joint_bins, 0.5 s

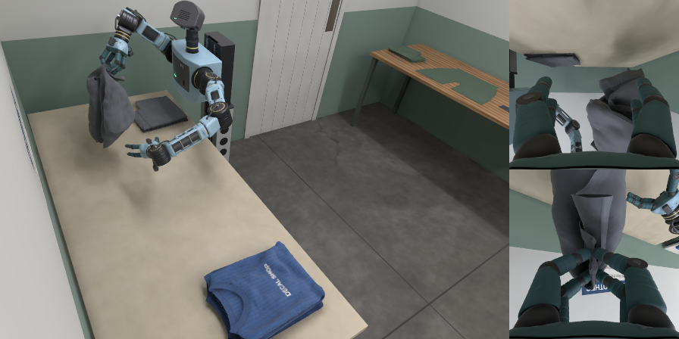R joints 129 1 -88 70 99 -71 -43, 503 153 450, 56 39 -73, -52 85 6, 0, tips 18 -10 128, 19 6 127, -19 8 128, -19 -7 128. L joints 99 76 -116 74 -18 86 -17, 453 344 169, 0 -91 -42, 100 0 0, 112, tips 19 66 131, 19 -66 131, -19 -66 131, -19 66 131. Torso joints 658. Base. Camera 840 1607 1148, -49 -60 -64, -83 55 12

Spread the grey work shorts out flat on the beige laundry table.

128 128 128 128 128 128 128 0 128 128 128 128 128 128 128 128 128 128 128 128 128 128 128 128 128 128 128 255 128 128 128 128 128 128 128 128 128 128 128 128 128 128 128 128
